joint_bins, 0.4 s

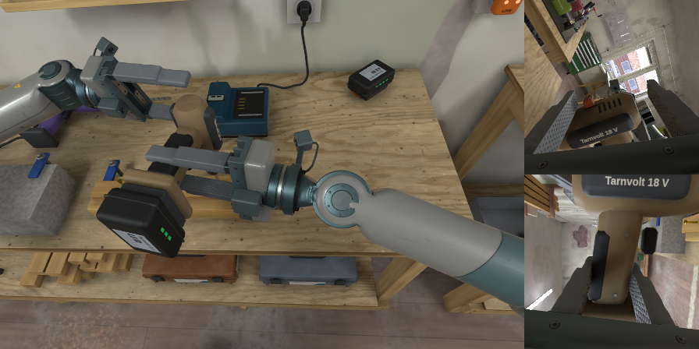R joints 47 67 -55 137 131 -14 42, 467 -88 274, 25 97 -1, -11 2 -99, 46. L joints 75 27 -77 89 -19 45 -6, 594 -122 287, -25 -97 1, -23 7 97, 97. Torso joints 704. Camera 203 -264 635, 56 7 -83, 0 -100 -8

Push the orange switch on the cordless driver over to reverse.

128 128 128 128 128 128 128 72 128 126 128 128 127 126 128 193 128
